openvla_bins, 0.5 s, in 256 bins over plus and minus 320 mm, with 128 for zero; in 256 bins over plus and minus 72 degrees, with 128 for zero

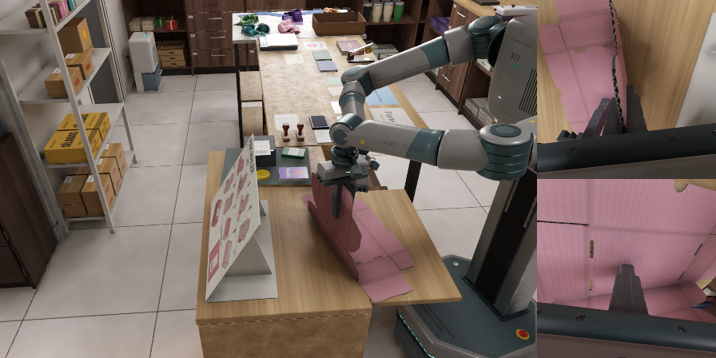R 236 142 1372, -14 98 15, 36 20 -91, 0. L 194 92 1222, 0 81 58, -94 20 -27, 3. Base. Camera 938, -1 -81 -58

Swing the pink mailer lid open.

128 128 128 128 128 128 0 128 136 118 129 128 128 79 128 128 128
